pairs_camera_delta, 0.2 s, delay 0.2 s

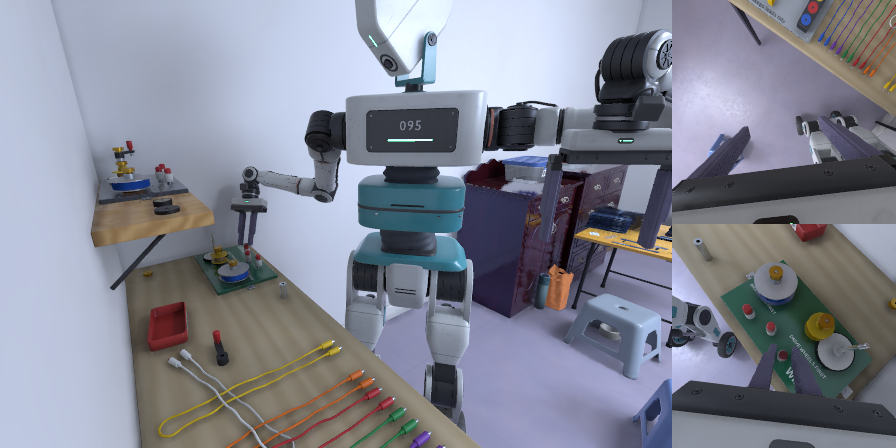R -342 68 1224, -7 99 -14, -98 -4 20, 28. L 417 19 524, 3 95 32, -96 -6 27, 128. Base. Camera 515, -3 -95 -32

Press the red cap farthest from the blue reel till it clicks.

R: position x=+0 y=-5 z=-1 rotation rx=+16.0 ry=-6.5 rz=-4.7 grip=-28 | L: position x=+0 y=+0 z=+0 | base forward=+0 left=+0 turn_left=+0.0
